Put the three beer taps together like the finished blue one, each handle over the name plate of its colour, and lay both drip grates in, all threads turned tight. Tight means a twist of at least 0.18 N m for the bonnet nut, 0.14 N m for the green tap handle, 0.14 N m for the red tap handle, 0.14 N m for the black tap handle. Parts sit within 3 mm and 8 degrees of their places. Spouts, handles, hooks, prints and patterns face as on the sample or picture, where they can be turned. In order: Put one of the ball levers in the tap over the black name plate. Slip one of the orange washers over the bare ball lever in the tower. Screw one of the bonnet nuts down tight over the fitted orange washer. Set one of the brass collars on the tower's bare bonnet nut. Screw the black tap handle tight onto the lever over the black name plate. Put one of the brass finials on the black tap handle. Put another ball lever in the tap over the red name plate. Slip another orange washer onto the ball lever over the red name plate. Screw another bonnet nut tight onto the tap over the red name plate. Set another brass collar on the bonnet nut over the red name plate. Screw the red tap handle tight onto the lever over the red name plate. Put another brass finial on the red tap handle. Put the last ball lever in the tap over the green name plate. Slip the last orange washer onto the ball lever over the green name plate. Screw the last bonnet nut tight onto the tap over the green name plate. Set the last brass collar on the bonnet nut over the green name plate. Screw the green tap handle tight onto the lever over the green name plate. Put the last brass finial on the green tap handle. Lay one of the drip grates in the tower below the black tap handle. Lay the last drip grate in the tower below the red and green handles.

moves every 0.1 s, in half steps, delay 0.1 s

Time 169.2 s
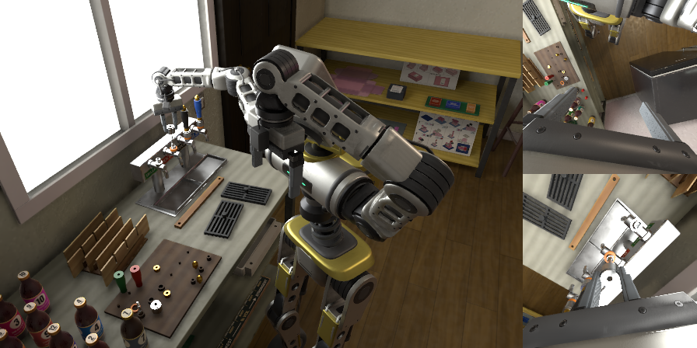C536 R407707610500600500410500457030e477650591 L503622415500600500556500417110e559601384

hold
hold
R500504500
R500510500
R499512498
R499510498
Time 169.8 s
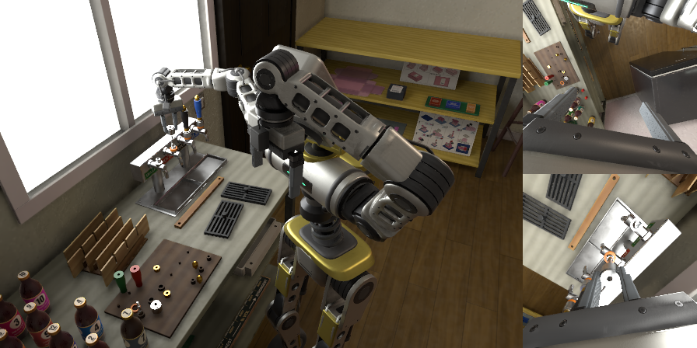C536 R407708610500600500410500457030e477650591 L503622415500600500556500417110e559601384

R500510500
R500510500
R500512500
R500512500
R500510500
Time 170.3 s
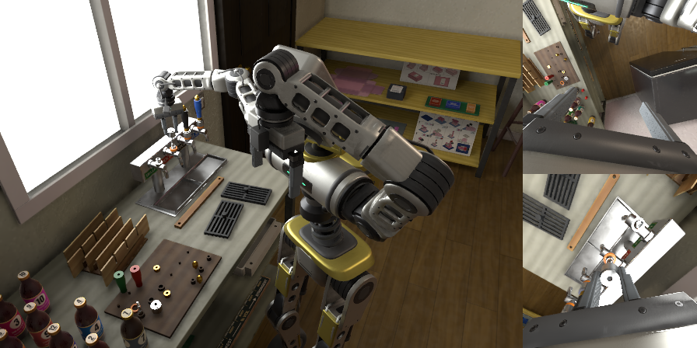C536 R407712610500600500410500457030e477651591 L503622415500600500556500417110e559601384

R500510500
R500510500
R500510500
R500510500
R500510500
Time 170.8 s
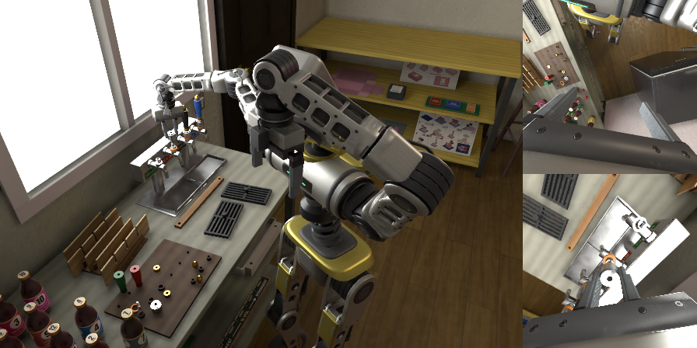C536 R407714610500600500410500457030e477651591 L503622415500600500556500417110e559601384

R500510500
R500510500
R500512500
R500512500
R500510500
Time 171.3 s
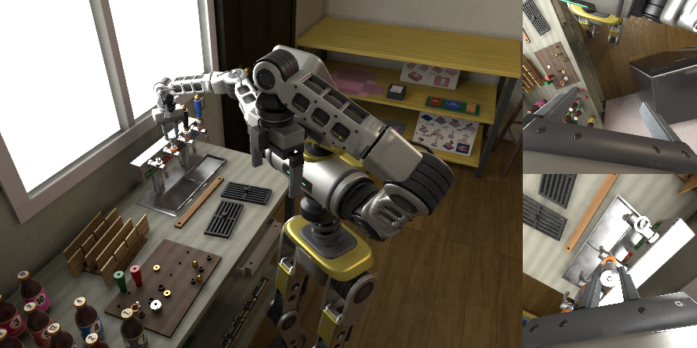C536 R407718610500600500410500457030e476651591 L503622415500600500556500417110e559601384

R500510500
R500510500
R500510500
R500506500
R498504501500496500500
